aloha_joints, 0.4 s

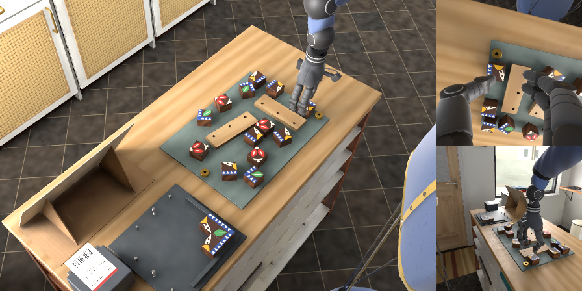R joints 105 78 -132 133 -67 -16 65, 444 -458 90, 1 1 -100, 25 97 1, 53, tips 0 -38 176, 15 37 178, -15 37 178. Torso joints 839. Base. Camera 396 609 1189, 18 -58 -79, -95 -31 1
[1.827, 1.363, -2.299, 2.317, -1.165, -0.284, 1.129, 0.35, 0.000, -0.038, 0.176, 0.015, 0.037, 0.178, -0.015, 0.037, 0.178, 0.839, 0.000, 0.000, 0.000]

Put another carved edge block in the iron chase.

[1.808, 1.424, -2.295, 2.277, -1.167, -0.293, 1.122, 0.35, 0.000, -0.039, 0.176, 0.015, 0.037, 0.178, -0.015, 0.037, 0.178, 0.839, 0.000, 0.000, 0.000]
